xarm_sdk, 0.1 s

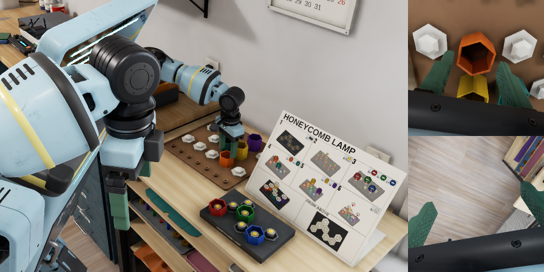R 349 -254 500, 0 0 -100, 0 100 0, 110. L 449 500 65, 0 0 -100, -67 74 0, 56. Base. Camera 509 -712 927, -10 83 -55, 99 15 4
right.set_servo_cartesian([349.4, -254.3, 499.6, 179.9, 0.1, 180.0])
right.set_gripper_position(850)
left.set_servo_cartesian([448.9, 499.9, 65.1, 179.9, -0.1, -138.0])
left.set_gripper_position(436)
base.move(0.0, 0.0, 0.0)

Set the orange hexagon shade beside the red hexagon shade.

right.set_servo_cartesian([349.5, -254.2, 499.6, 179.9, 0.0, 180.0])
left.set_servo_cartesian([449.0, 498.9, 50.1, 180.0, -0.1, -138.0])
